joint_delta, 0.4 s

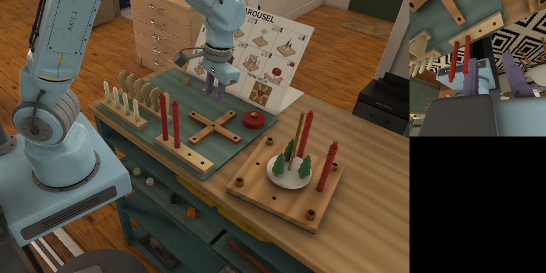R joints 40 21 30 117 -31 65 -16, 432 -112 219, -17 1 -99, -7 -100 0, 34. Torso joints 586. Base. Camera -30 -710 710, 45 61 -65, 81 -59 1

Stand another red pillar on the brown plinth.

R482424526627564429551500 B500500500
